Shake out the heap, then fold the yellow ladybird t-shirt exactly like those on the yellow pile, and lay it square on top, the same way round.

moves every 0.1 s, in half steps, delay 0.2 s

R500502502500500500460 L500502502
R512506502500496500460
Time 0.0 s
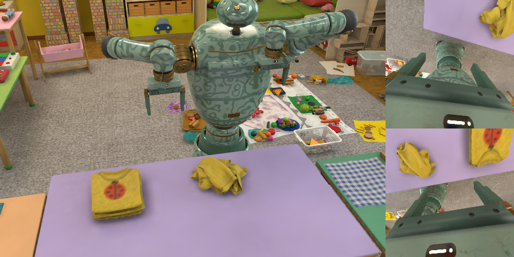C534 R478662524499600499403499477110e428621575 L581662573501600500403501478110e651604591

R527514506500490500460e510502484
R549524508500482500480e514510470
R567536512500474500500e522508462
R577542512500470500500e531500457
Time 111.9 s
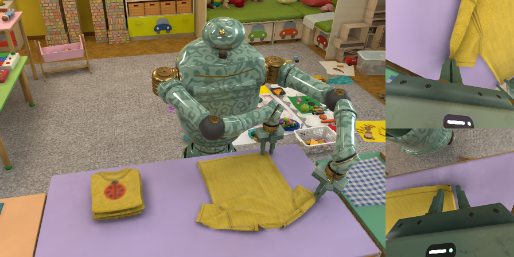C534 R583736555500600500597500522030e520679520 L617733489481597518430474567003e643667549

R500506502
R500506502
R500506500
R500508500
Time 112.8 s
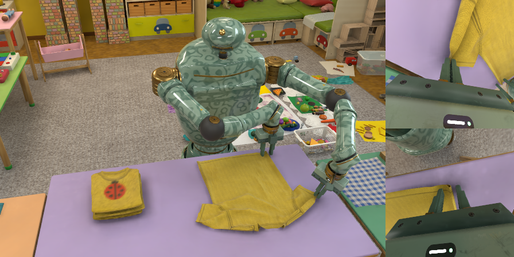C534 R583736555499600500597501523030e520679520 L617733489481597518430474567003e643667549

hold
R496502499
R492504498
R488504498
R486504499
R488504500
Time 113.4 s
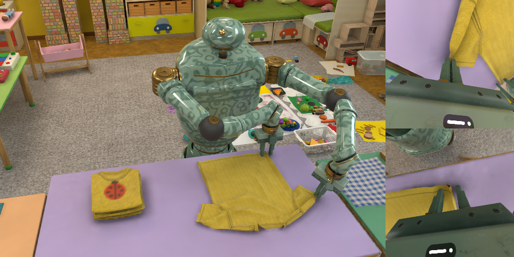C534 R582736555500600500597500522030e519679520 L617733489481597518430474567003e643667549

hold
hold
hold
R500504500500500500470
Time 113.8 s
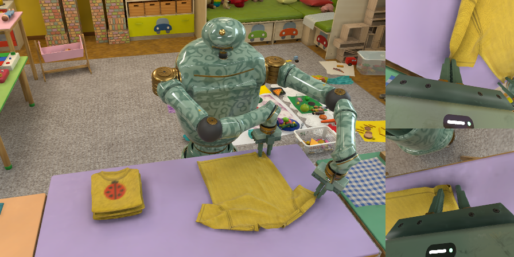C534 R580736554500600500597500522030e518679519 L617733489481597518430474567003e643667549

hold
hold
hold
hold
hold
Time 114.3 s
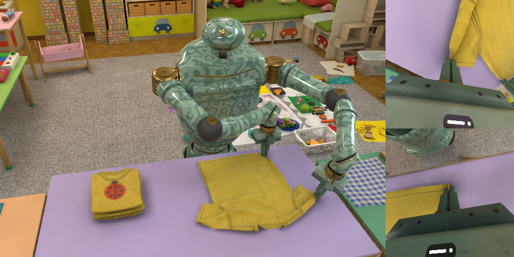C534 R580736554500600500597500522003e518679519 L617733489481597518430474567003e643667549

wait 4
R498500502500500498500 L496492499500494498500
R496498501 L492482498501486496500
R496494501501500496500 L486472497501480494500
R494490499 L482466498504476493500
R492490498501500496500 L476464497504472491500
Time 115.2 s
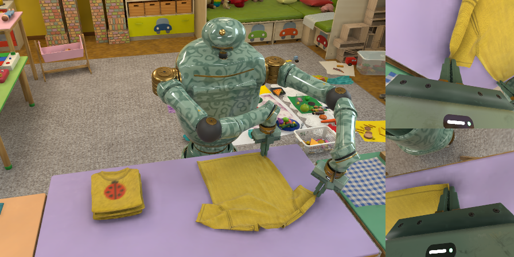C534 R580736554501600500597499522003e517679518 L616729489482597516424476560003e643665549

R492490498501500496500 L473462494504470491500
R490488500501500496500 L471462494504470491500
R490488500501500494500 L469462493504470491500
R488490498 L465466493504470491500
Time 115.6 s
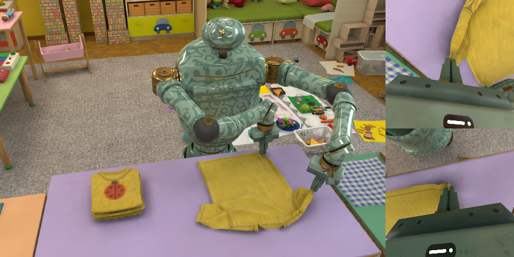C534 R578733554504600501597496522003e514677516 L610721488486598516411480542003e641658547

R488492498501500496500 L463468492502468490500
R488492498501500496500 L463470492502468490500
R488492500501500494500 L461474492504470491500
R486494497 L459478491504470491500
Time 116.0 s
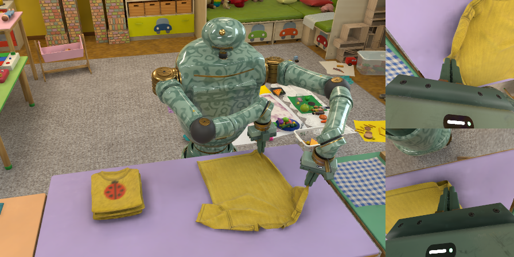C534 R575730553508600501597492522003e511677514 L603714486489598515403486520003e636652544

R484496497503500496500 L457480491502468490500
R486496499503500496500 L457484493502468490500
R486496499501500494500 L455488491504470491500
R484496497501500494500 L455492491504470491500
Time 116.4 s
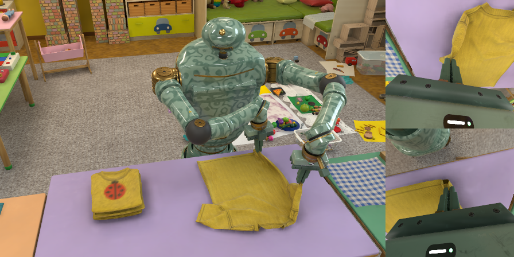C534 R572729552511599503597489522003e506677511 L594709484493599515400493497003e629647540

R484498497501500494500 L455496491502468492500
R486500499502500492500 L455500491499468494500
R486502499502500488500 L455504491497468495500e472498488
R484502497503500484500 L455508491496470497500
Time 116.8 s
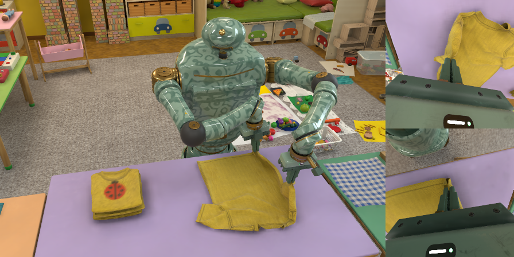C534 R569728552516599503596484522003e501678509 L584708482495599515404500474003e620644537

R484504497503500484500 L455512491496470497500e475506491
R486504497503500484500 L455514491495470497500e477508491
R486506499503500484500 L455520491495468497500e475508491
R486508499503500486500 L459524491495468497500
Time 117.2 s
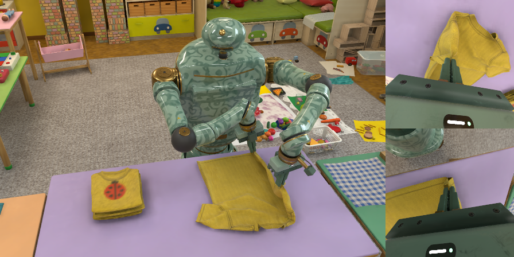C534 R566728551526596506594473521003e492684508 L575710479495599511412501453003e614646535

R488506498503500486500 L461526492495470497500
R490506500503500484500 L460528494496470497500
R488508500503500484500 L463532492496468497500
R488512498503500484500e452536513 L465536493495468497500
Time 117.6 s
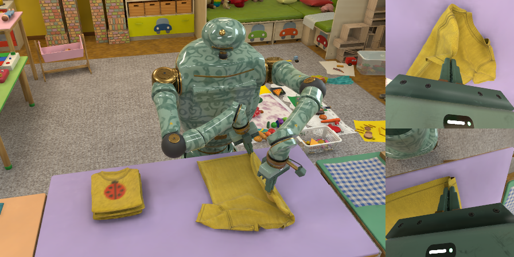C534 R564729551537593508590462521003e483690509 L566715477495600507425501434003e608648533

R490512498505500485500e454536515 L469536493495470497500
R492510498505500485500e454532517 L471538494495470495500
R492510498503500484500 L473540494495470495500e473518494
R492512498503500484500 L475540495495470497500e480524496
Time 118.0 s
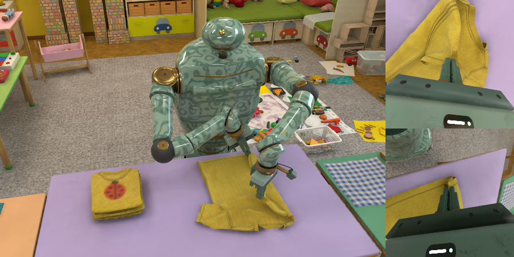C534 R561731550546588511586452519003e473698512 L560723476497600503442501418003e602651531

R494512499503500486500 L478538496496472499500e482522496
R496508499502500490500 L484530497496478497500e484510499
R496506501502500492500 L488524500498484498500
L496514501498492500500
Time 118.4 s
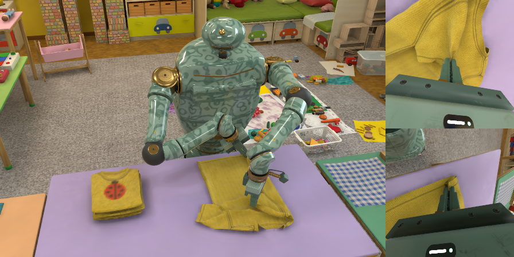C534 R560733549554583512581444519003e465704516 L555730475499600500459500409003e597656530

hold
L500500500
hold
hold
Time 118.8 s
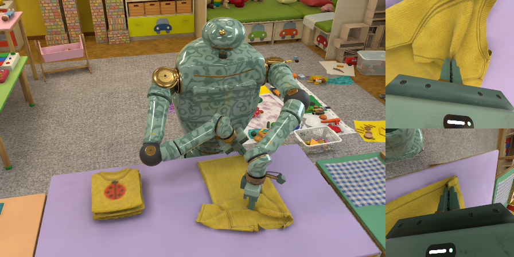C534 R560733549556582513580443518003e463705517 L554732474499600499463499407003e596657530

hold
R498502500 L500504502
R494502499 L498506500
R490502500500500498500 L498506500
R490502500 L498504502
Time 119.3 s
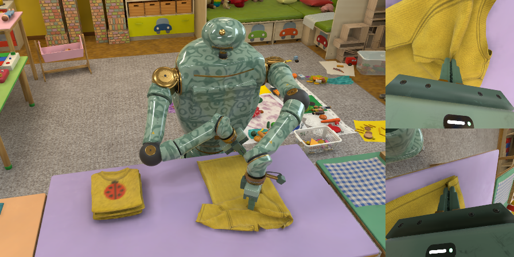C534 R559733549556582513580443518003e463705516 L554732474499600499463499407003e596657530

L498504502
hold
L500502500
hold
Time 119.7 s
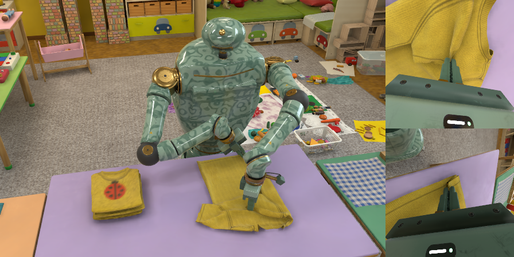C534 R558733549556582513579442518003e461704517 L554733474499600499462499407003e596657530

hold
R496500499500500500516 L498502498500498500521
R492498498 L497500493
R486496497 L496500491
R482494498 L496496491
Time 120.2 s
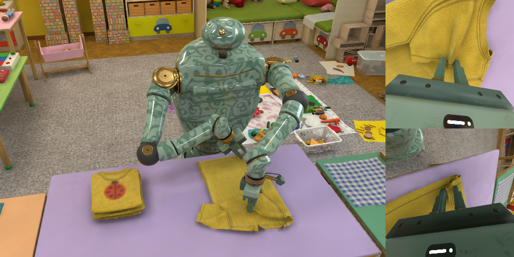C534 R557733549556582513580442518019e460704517 L554733474499600499463499407024e595658530

R480488498 L496490491
R480484496 L497484493
R486488497 L498488498
hold
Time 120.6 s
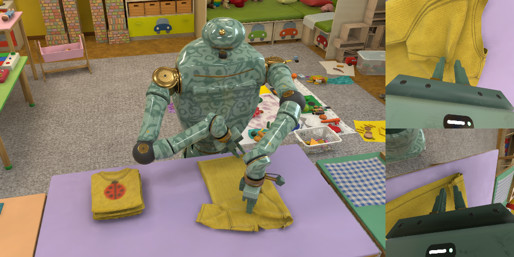C534 R553730548556582513579442518019e456702516 L553731472499600499463499407024e593658530

L500500500
hold
R498500500500500502514 L500500500500502500506
R488494498499504504500 L505494503500508500500
R475488495500508508500 L512486509500516500500
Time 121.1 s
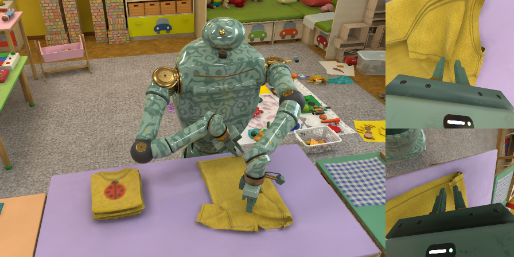C534 R552729548556582513580443518032e455701516 L553730471499600499463499407024e592658530

R460480488501510515500 L520476512500526500500
R448472483502514521500 L523470515500534500500
R447470479503516523500 L523468517500538500500
R448472475503516523500 L523468519498538500500
